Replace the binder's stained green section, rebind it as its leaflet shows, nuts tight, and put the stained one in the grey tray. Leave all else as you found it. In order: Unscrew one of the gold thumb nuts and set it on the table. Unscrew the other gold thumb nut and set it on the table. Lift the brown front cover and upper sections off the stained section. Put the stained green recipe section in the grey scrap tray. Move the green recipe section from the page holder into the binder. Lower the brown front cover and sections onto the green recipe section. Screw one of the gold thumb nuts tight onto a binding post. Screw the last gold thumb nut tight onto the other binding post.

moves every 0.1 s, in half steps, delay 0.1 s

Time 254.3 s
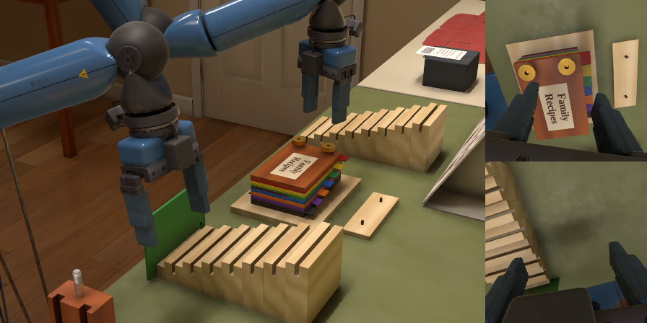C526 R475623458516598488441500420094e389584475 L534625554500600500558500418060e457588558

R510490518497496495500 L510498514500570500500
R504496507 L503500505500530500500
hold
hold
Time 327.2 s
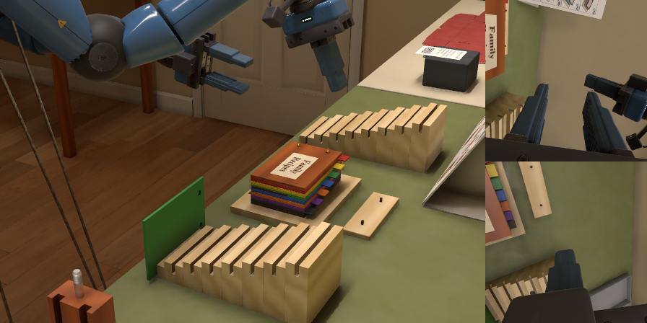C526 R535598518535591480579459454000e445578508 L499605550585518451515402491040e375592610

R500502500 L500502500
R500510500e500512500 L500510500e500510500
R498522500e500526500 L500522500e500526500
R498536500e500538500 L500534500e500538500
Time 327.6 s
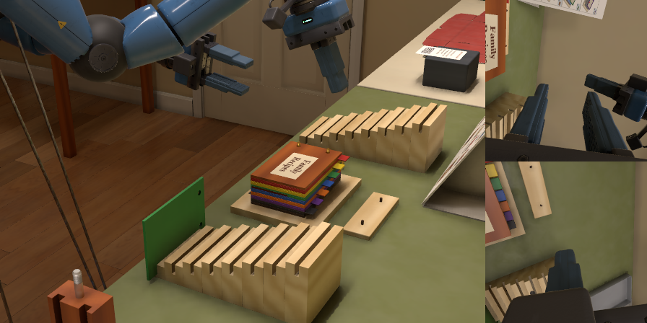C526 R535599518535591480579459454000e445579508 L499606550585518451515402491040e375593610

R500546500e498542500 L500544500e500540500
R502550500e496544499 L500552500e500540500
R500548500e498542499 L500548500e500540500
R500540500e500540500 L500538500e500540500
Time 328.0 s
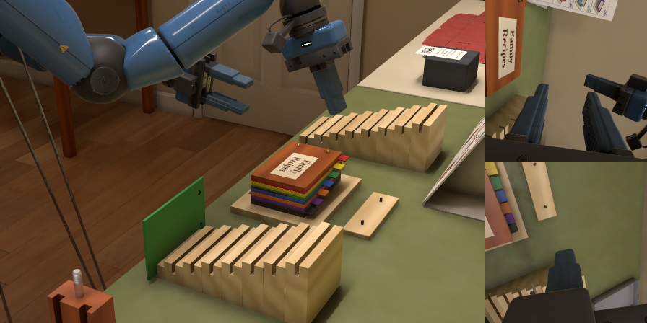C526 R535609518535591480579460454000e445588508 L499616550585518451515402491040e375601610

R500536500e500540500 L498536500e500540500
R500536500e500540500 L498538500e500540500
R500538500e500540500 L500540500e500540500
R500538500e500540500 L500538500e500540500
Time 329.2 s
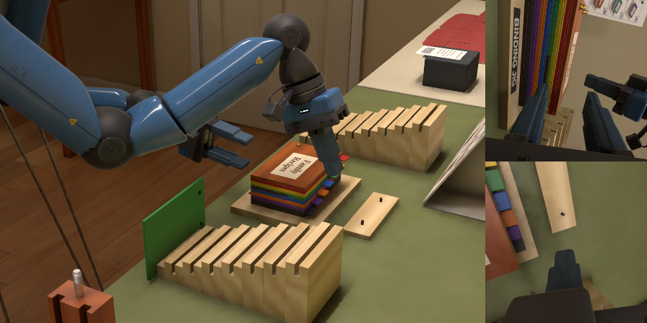C526 R535636518535591480579459454000e445615508 L499642550585518451515402491040e375629610

hold
hold
hold
hold
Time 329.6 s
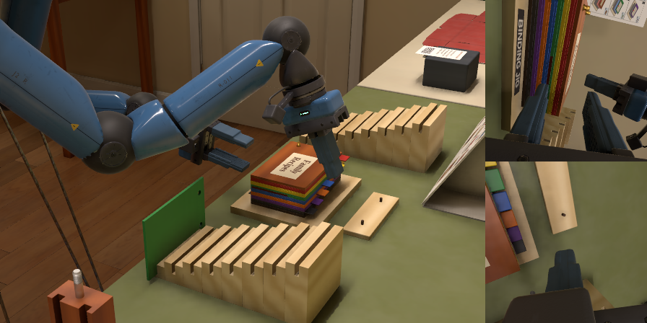C526 R535636518535591480579459454000e445616508 L499642550585518451515402491040e375630610

R514510540506500509500 L513506493
R528522582510500518500 L525512484
R534532593511500522500 L529512483
R530540583514500523500 L524510488498500500500
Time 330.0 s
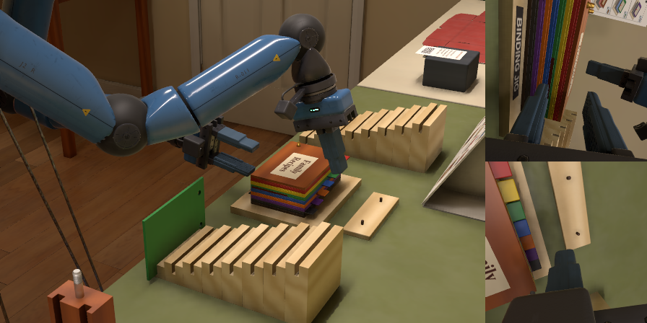C526 R539640529527595484582469452000e450610512 L503644548585518451515402491040e379631609

R515546556512500518500 L518506490
R502548526509500510500 L512502491
R494530508 L507498494
R489508498
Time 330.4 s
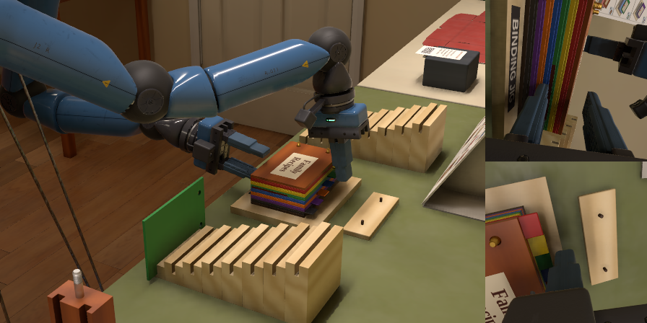C526 R542650539515598491585483451000e459598516 L507645546585517451515402492040e383633607

R487502497
R489500498
R489500498
R487500499
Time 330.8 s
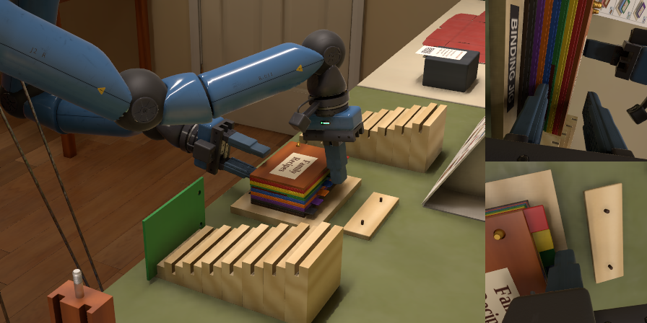C526 R539650539515598491585482451000e456601516 L507645546585517451515402492040e384633607

hold
hold
R496500501
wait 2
L500492498
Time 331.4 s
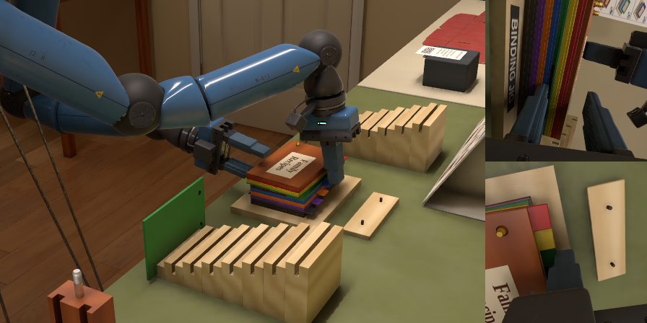C526 R538650539516598491585482450000e455603515 L507645546585517451515402492040e384633607

R498500500 L500484498
R507498494 L501480498
R515494484 L504478499
R513478468497500495500 L510488498
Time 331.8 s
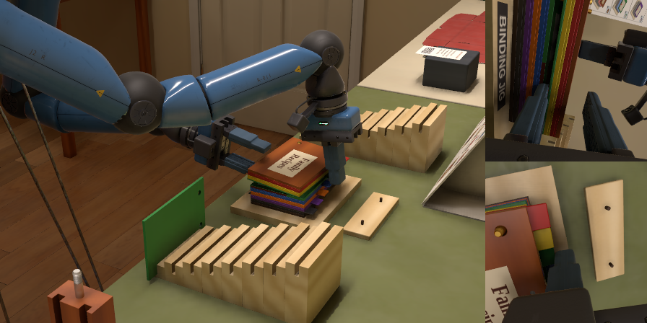C526 R540650538515598491585482451000e456602515 L507642545585518451515402492040e384634607

R505462453493500489500 L516496498
R497452443490500486500 L518498500
R492448442490500484500 L518498500
R493466463493500489500 L518500500
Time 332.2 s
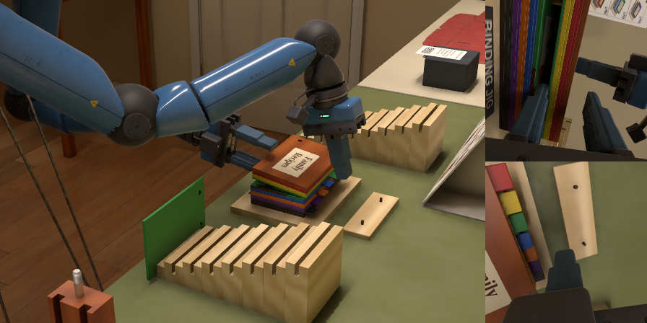C526 R540641527524596486583472452000e454606512 L510641545585518451515402492040e386634605

L516500500
L507500504
L496500507
hold
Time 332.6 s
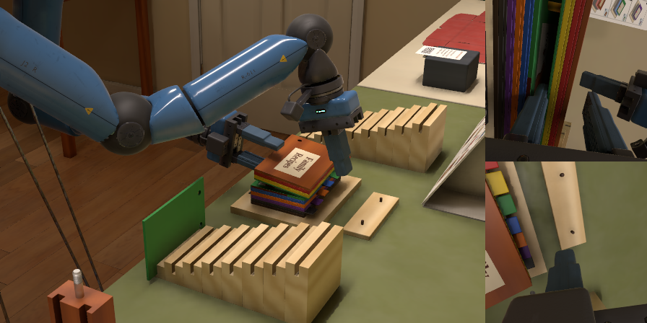C526 R540638524527595484582469452000e452609510 L513642545585518451516402492040e389635604

hold
L498498500500500500460
hold
hold
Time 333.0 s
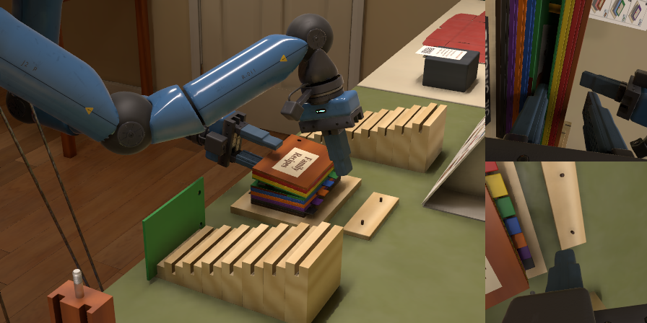C526 R540638524527595484582469452000e452609510 L512641546585518451515402492040e388635604

hold
hold
L500496500500500498500
hold
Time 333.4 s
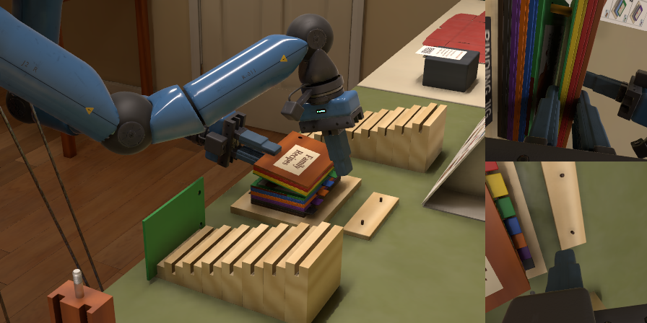C526 R540638524527595484582469452000e452609510 L512642546585518451516402492019e388635604

hold
hold
hold
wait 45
L498490500
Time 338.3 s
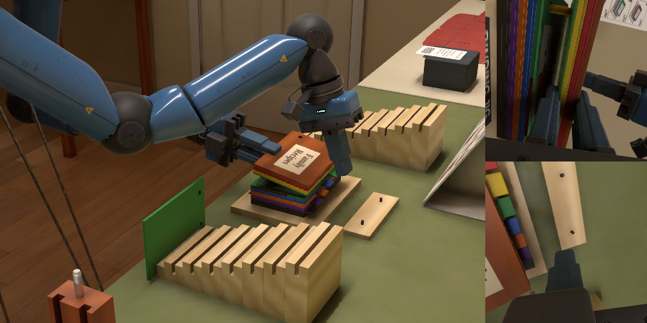C526 R540638524527595484582469452000e452609510 L512642546585518451516402492019e388635604

L498480500
L500476498
L500478498
L500478500
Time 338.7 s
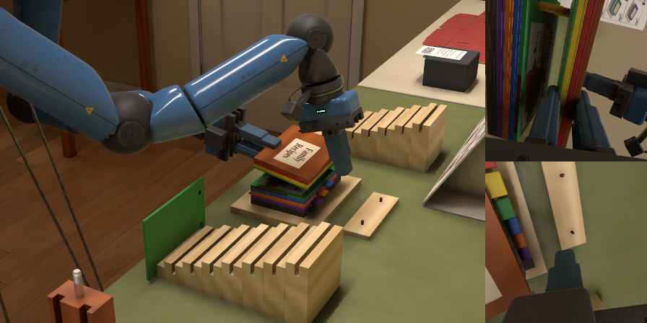C526 R540638524527595484582469452000e452609510 L512638546585518451516402492019e388635604

L503476503
L516460517
L534448531498496500500
L550452546498494500500
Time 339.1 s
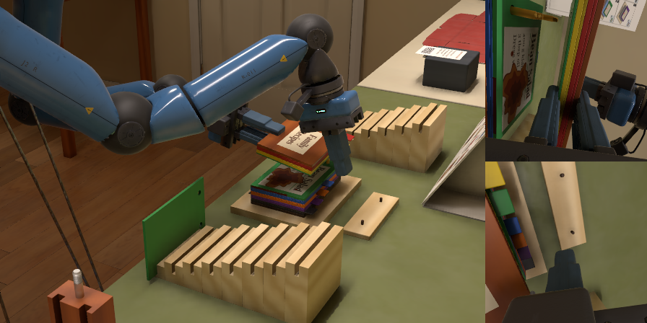C526 R540638524527595484582469452000e452609510 L515631549585518451516402492019e389635602

L560464556500494498500
L560468564500494498500
R498500500502506500540 L555468569500494498500
R493504506511542495540 L540470575500502498500
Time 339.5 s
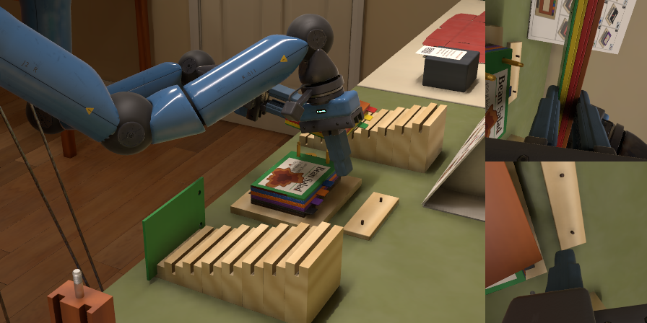C526 R540638524527595484582469452000e452609510 L528623561587518454517402493019e399638596

R488508509520580491540 L523472579500510498500
R484510512524594488540 L507472583501516498500
R484512512524598488540 L495474583501520498500
R484512512526598490540 L489476583500522498500
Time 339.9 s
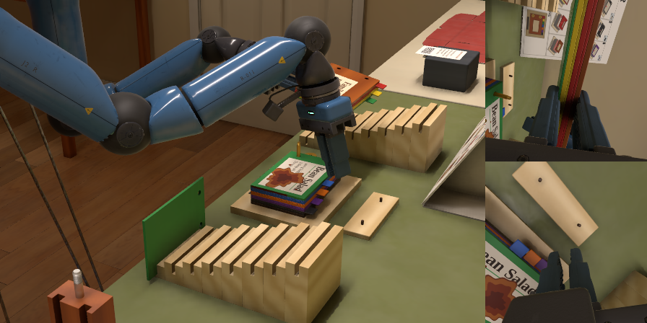C526 R537640526524596484538475411019e451609511 L532618579582518446516402491019e410638595

R484512512526598490534 L487480577500520500500
R486512511526598488500 L493488547500512500500
R486510511524592490500
R491506506515556494500
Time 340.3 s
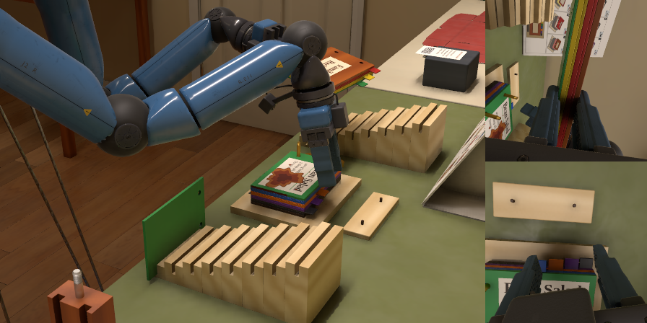C526 R534643529521597486465494406060e450610512 L530614593575518436515402489019e420638599

R496500501505520497500
hold
R500498500 L498498500
hold
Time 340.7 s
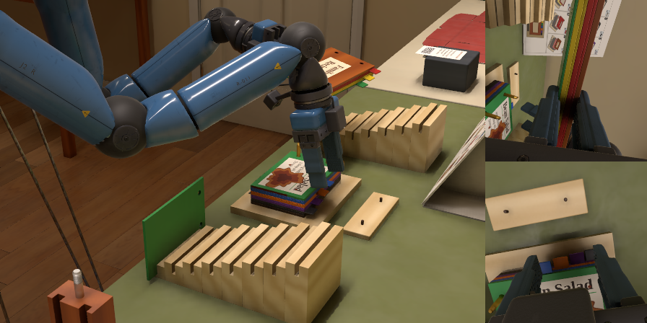C526 R533644529521597487450499414060e450611512 L530614592575518437515402489019e420638599

hold
R500498498
hold
hold
hold
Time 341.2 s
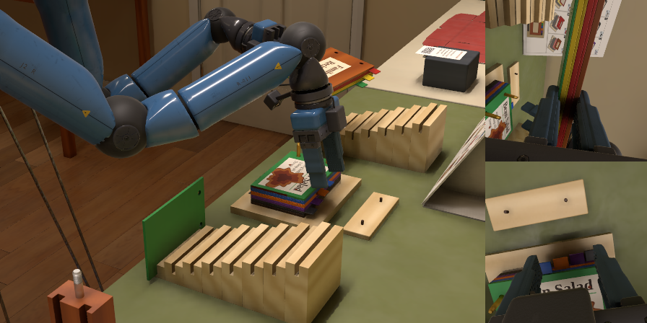C526 R534644529521597487450499413060e450611512 L530614592575518437515402489019e420638599

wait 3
R495518503504500507500
R489534507506500515500
R493530506
R497518503502500501500
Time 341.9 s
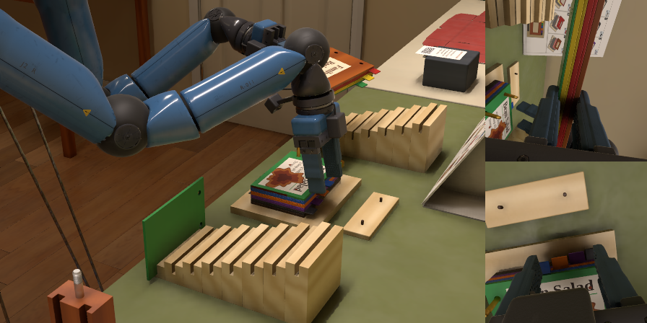C526 R532648530514598489450497413060e451610511 L530614592575518437515402489019e420638599

R496510501502504500500
R496502499500508500500
R496502499500510500500
R496502499500510500500
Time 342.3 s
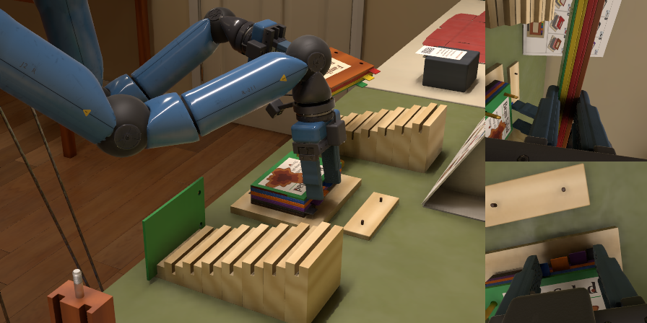C526 R532650530514598490447498415060e450610511 L530614592575518437515402489019e420638599

R496502499500510502500
R494502499499510502500
R494502501498512500500
R496502501500510500500
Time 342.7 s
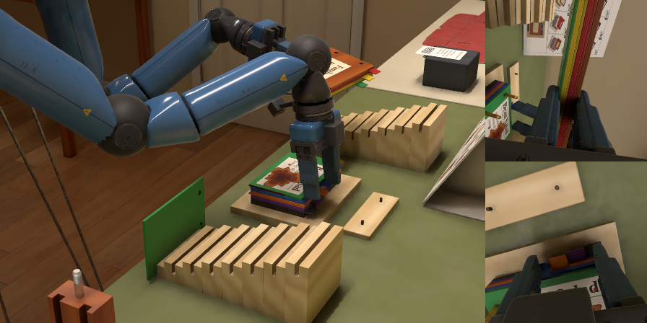C526 R531650531513599489441498419061e450610511 L530614592575518437515402489019e420638599

R498502500500506500500
hold
hold
hold
hold
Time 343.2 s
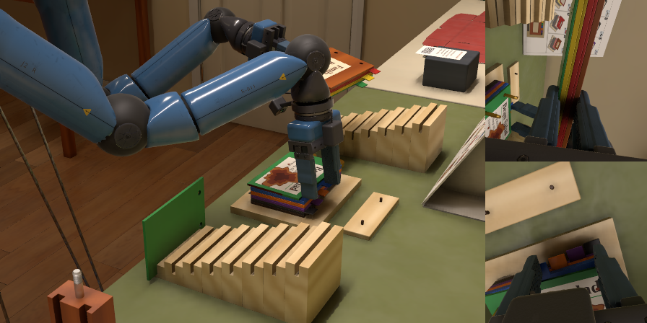C526 R531650531512599488437498422060e450610512 L530614592575518437515402489019e420638599

R492476502497500486460
R483452506499502471500
R462456513515510461500 L498496500
R441470520532520460500
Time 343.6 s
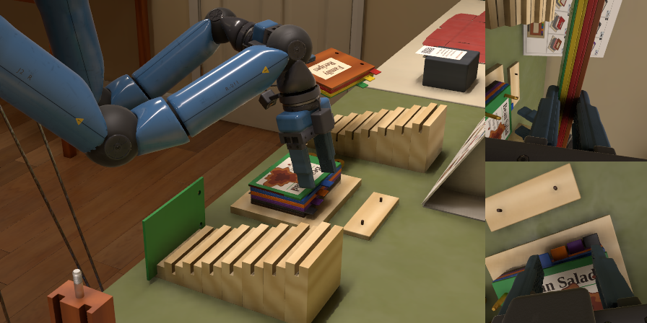C526 R529644532526596489436509423049e445614512 L530615592575518437515402489019e420638599

R427478523543528457500
R418482528550532451500
R412486529555534446500
R408492530557534445500
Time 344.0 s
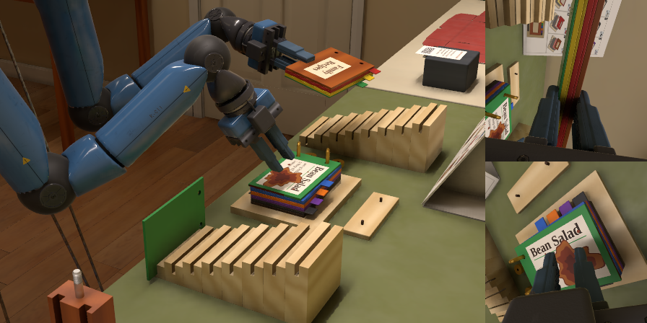C526 R512639537558581510434554449020e420631504 L530614592575518437515402489019e420638599

R418502526552530449500
R439518521543524455500
R464534515530516464500
R490546509517506475500
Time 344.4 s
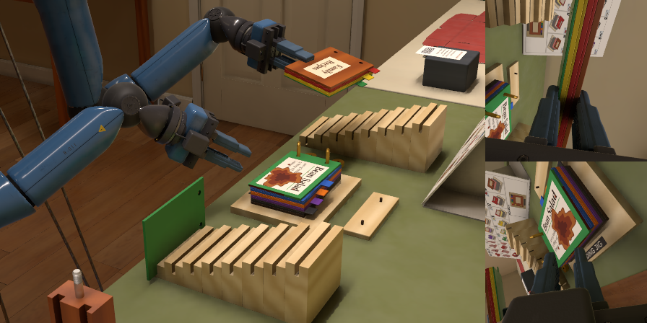C526 R497642542585549518452587486020e387638489 L530614592575518437515402489019e420638599

R505544503505500488500
R504522501501498496500
R500504500
hold
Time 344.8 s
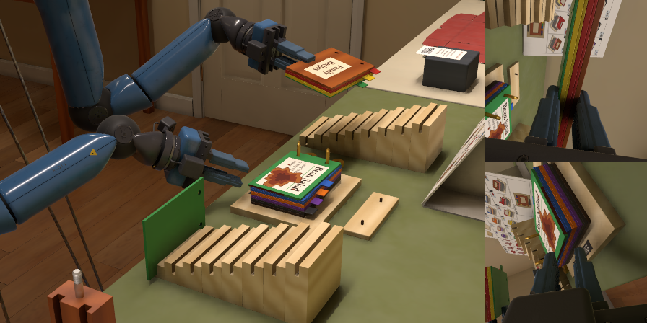C526 R497648543589541519460591491020e381638485 L530614592575518437515402489019e420638599

hold
hold
R507502496501504496500
R515504492502510491500
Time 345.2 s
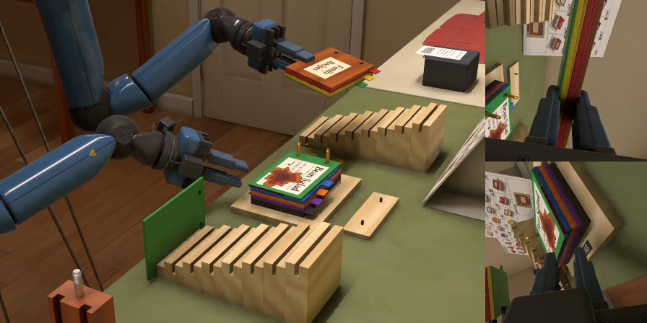C526 R497648543589541519460591491020e381638485 L530614592575518437515402489019e420638599

R519504491502510491500
R517500492502508491500
R511492493503506493500
R503484497
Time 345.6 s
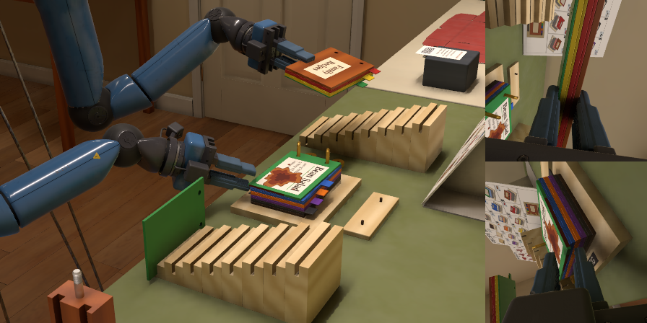C526 R501649541593535513466594495020e383638486 L530614592575518437515402489019e420638599

R503478497
R507476496
R512484499501500496500
R515490503500500492500
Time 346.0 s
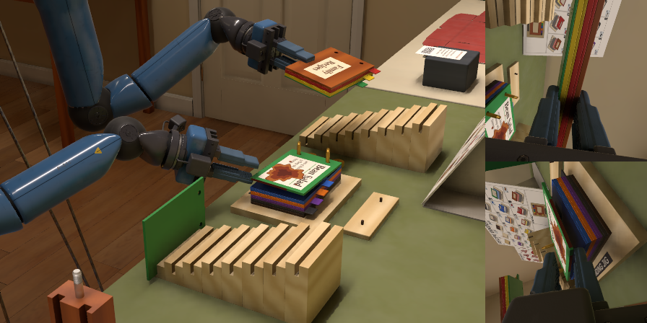C526 R503645540593533513467594496020e383638486 L530614592575518437515402489019e420638599

R517492502502500489500
R517492502501500487500
R516492500501500487500
R517492502502500489500
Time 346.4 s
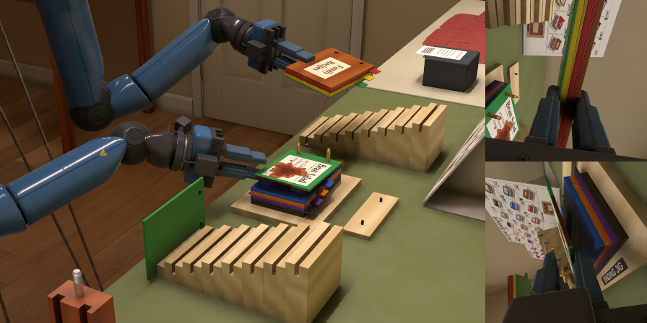C526 R506643541596526513475597496020e385638488 L530614592575518437515402489019e420638599

R517490502502500489500
R515492503502500489500
R505496503
R495498503501500498500
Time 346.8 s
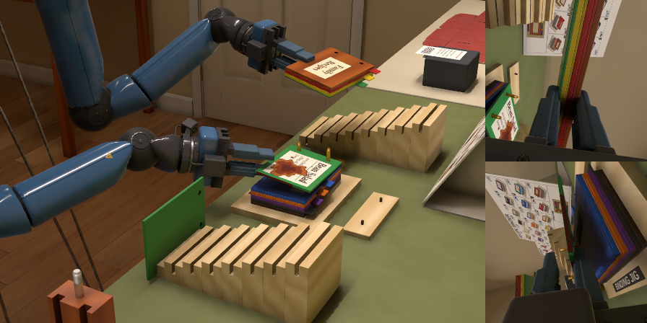C526 R510642541597518514482598498020e387638489 L530614592575518437515402489019e420638599

hold
hold
hold
R500500500500500500480
hold
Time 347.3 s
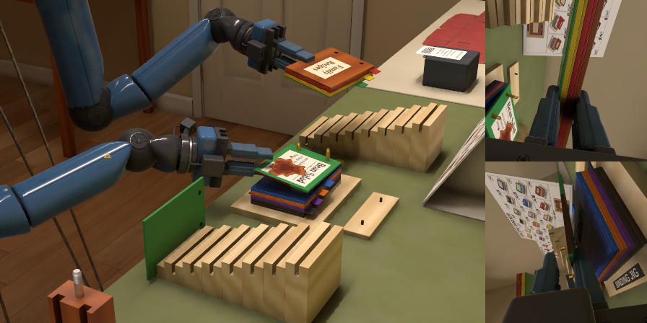C526 R509642542598517514483598498020e386638489 L530614592575518437515402489019e420638599

hold
R498498500
hold
hold
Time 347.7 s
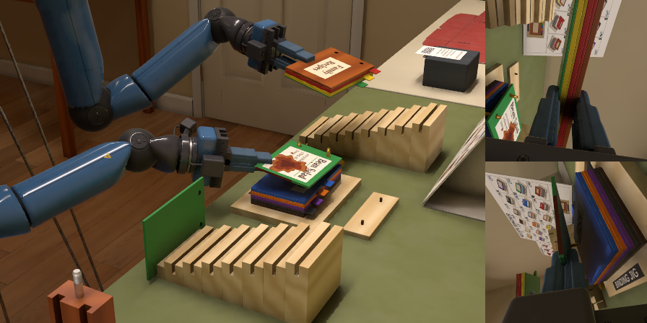C526 R509642542597518514482598498004e386638489 L530614592575518437515402489019e420638599

R500492500
R500482500
R498474500
R498472500
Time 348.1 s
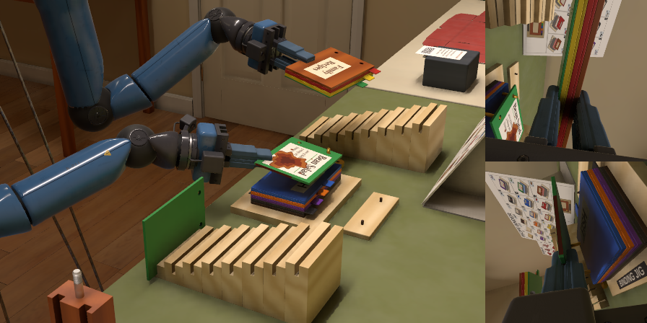C526 R509639542597518514482598498003e386638489 L530614592575518437515402489019e420638599

R500462500500500498500
R500444500
R500450500
R500476500
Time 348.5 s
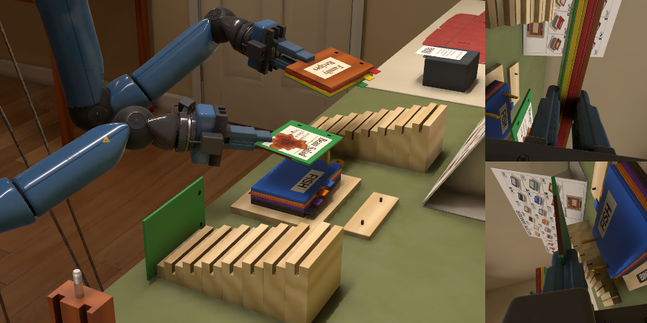C526 R509630542598517514483598498003e388638489 L530614592575518437515402489019e420638599

R500494498
hold
hold
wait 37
R515478449503516505500
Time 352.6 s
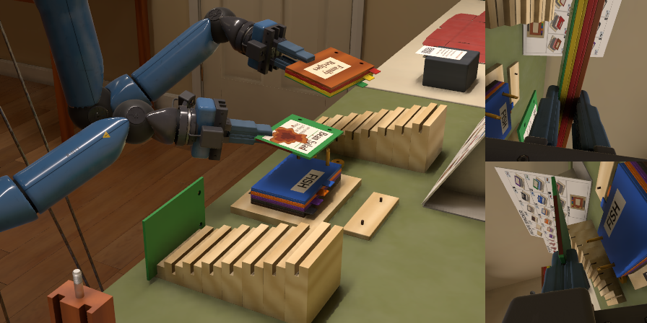C526 R509628542598517514483599498003e388638490 L530614592575518437515402489019e420638599

R527460397507532513500
R528458376510536514500
R525464373510536514500
R521476372512534516500
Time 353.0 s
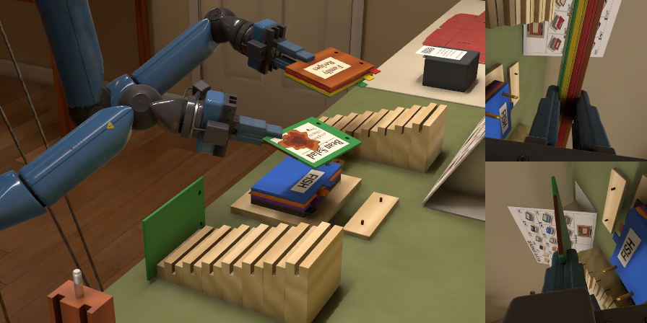C526 R514622524597524497476597506003e391638491 L530614592575518437515402489019e420638599

R520486370513530513500
R520494368515528511500
R516498369514526509500
R512500370514524507500
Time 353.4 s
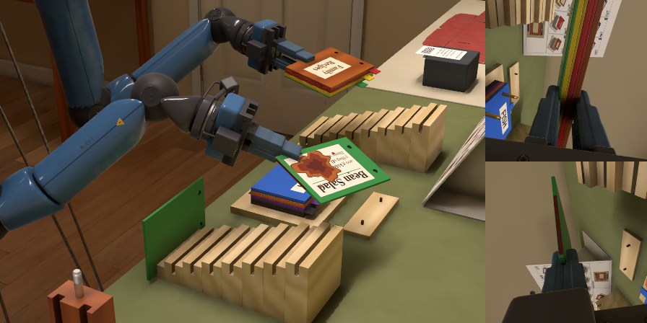C526 R519619492590537477469592525003e399638492 L530614592575518437515402489019e420638599

R508504369515524505500
R504506370515526505500
R502510370515528505500
R502516370515530503500
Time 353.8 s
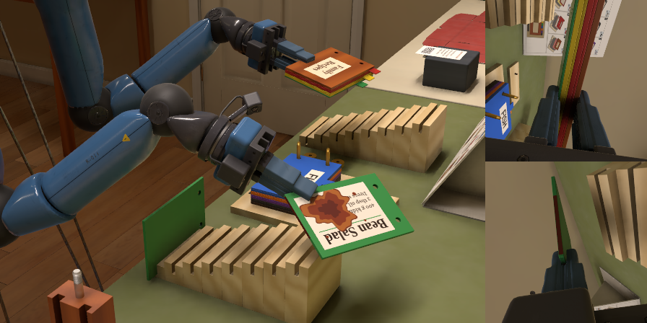C526 R521620467584543467470587539003e404637489 L530614592575518437515402489019e420638599

R502522368517534502500
R504528370516540500500
R507534373516546500500
R509540374515552501500
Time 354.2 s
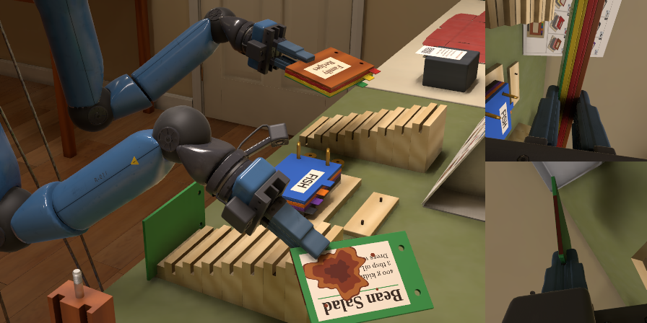C526 R521625438573550453481581556003e412635483 L530614592575518437515402489019e420638599

R507540375512558497500
R505538373507562494500
R501530385504558493500
R498516431501536496500
